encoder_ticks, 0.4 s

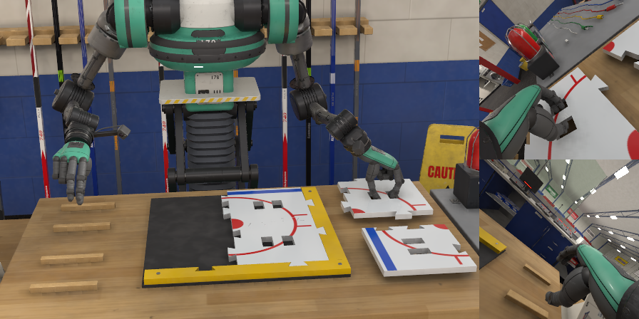R joints -6 35 -2 115 7 -38 25, 522 -312 152, 51 -8 -86, 86 4 50, 67, tips 15 6 124, 24 88 125, 6 88 125, -10 40 66, -21 39 59. L joints -11 13 10 113 -25 -96 80, 324 436 34, 0 5 -100, 0 -100 -5, 26, tips 15 -27 124, 24 -67 125, 6 -68 125, -10 -40 66, -21 -39 60. Torso joints 347. Base. Camera 1963 -50 785, -93 6 -36, 7 100 -2
1975,2444,2027,3356,2123,1615,2327,67,15,6,124,24,88,125,6,88,125,-10,40,66,-21,39,59,1918,2197,2160,3333,1765,955,2956,26,15,-27,124,24,-67,125,6,-68,125,-10,-40,66,-21,-39,60,347,0,0,2048

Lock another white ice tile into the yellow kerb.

1975,2444,2027,3356,2123,1615,2327,68,15,5,124,24,88,125,6,88,125,-10,41,65,-21,39,59,1918,2196,2160,3326,1764,961,2959,3,17,-49,117,22,-55,122,6,-57,121,-10,-41,62,-21,-39,56,347,0,0,2048
